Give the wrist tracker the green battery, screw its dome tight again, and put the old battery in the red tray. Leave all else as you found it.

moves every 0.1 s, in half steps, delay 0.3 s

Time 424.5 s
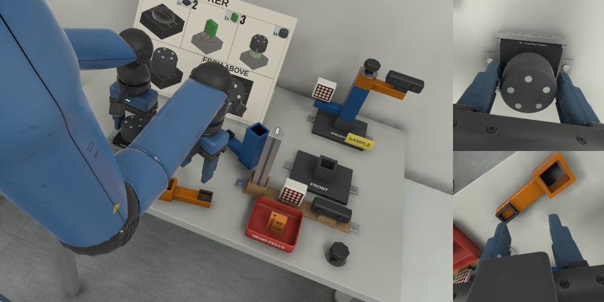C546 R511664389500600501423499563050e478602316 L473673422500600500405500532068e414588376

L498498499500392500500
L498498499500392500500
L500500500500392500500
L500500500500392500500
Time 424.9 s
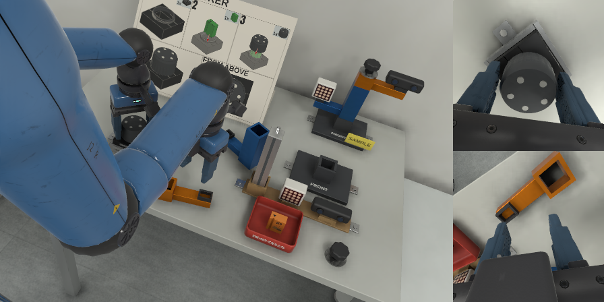C546 R511664389500600501423499563050e478602316 L473673422500600500413500451068e414587376

L500500500500392500500
L500500500500392500500
L500498500500392500500
L498500499500416500500
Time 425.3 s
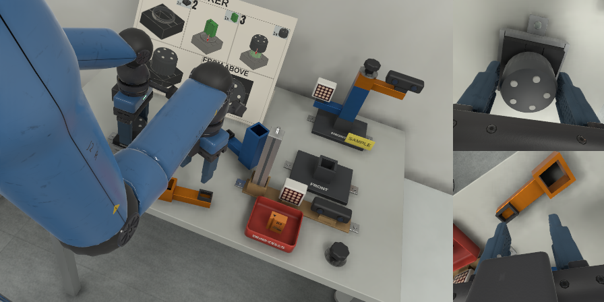C546 R511664389500600501423499563050e478602316 L473673422500600500478500402068e414588376

L500500500500462500500
L500498500500492500500
hold
hold
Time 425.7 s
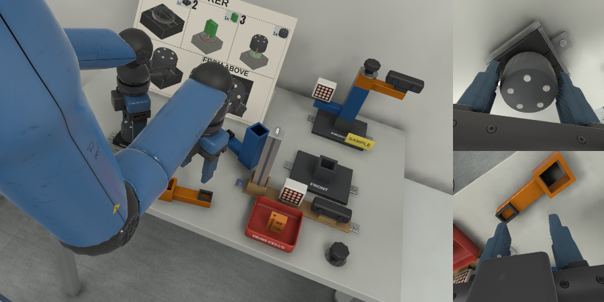C546 R511664389500600501423499563050e478602316 L473674422500600500545500410068e414588376

L500500500500500500460
L500500500500500500460
L500500500500500500460
hold
L501500498500500500460
L501498498500500500490
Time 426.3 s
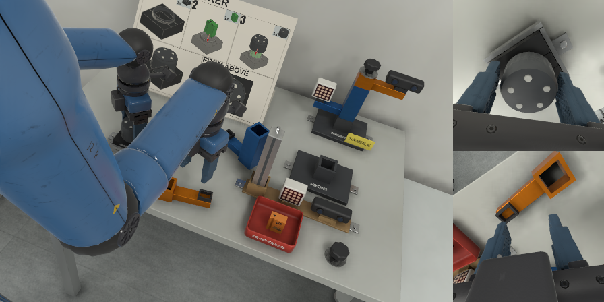C546 R511664389500600501423499563050e478602316 L473673422500600500545500411068e414587376

L500498500500526500490
L500500500500570500490
L500500500500598500500
L500500500500606500500
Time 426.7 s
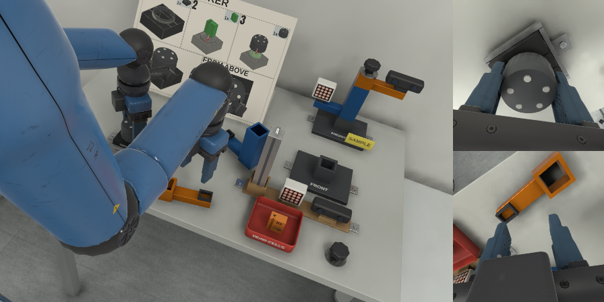C546 R511664389500600501423499563050e478602316 L473673422500600500545500411058e414587376

L500500500500608500500
L500500500500608500500
L500500500500608500500
L500500500500608500500
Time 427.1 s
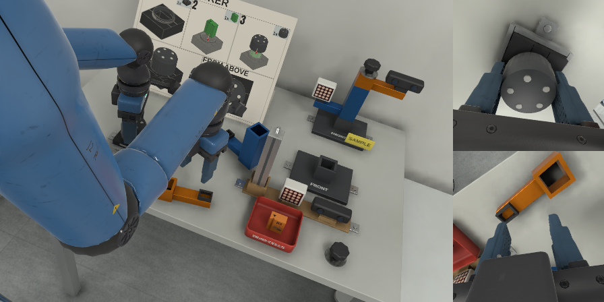C546 R511664389500600501423499563050e478602316 L473674422500600500481500402058e414587376

L500500500500610500500
L500500500500608500500
L500500500500608500500
L500500500500608500500
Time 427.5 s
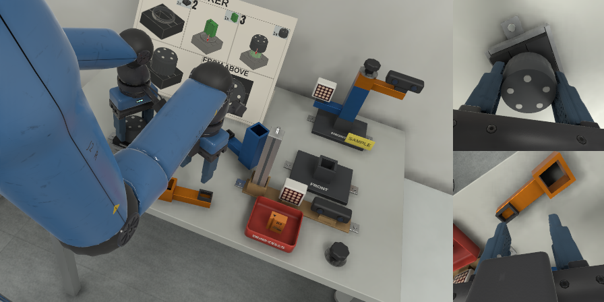C546 R511664389500600501423499563050e478602316 L473674422500600500414500449058e414587376

L500500500500608500500
L500500500500608500500
L500500500500608500500
L500500500500608500500
